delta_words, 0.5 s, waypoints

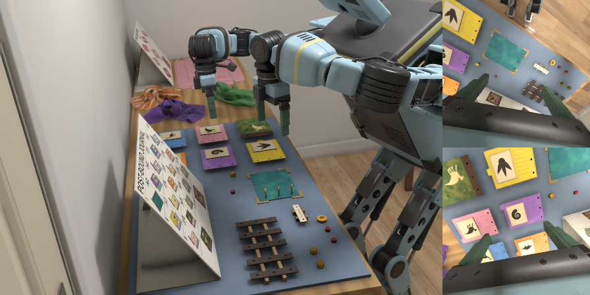R -85 586 1474, 4 100 -8, 9 -9 -99, 110. L 88 526 1183, 0 100 0, 43 0 -90, 110. Base. Camera 763, -4 44 90, 100 9 0

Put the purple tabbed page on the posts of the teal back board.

R up 3 near 14 tipaway 4 ccw 2 tipleft 3 L right 1 up 1 tipaway 0 B500500500
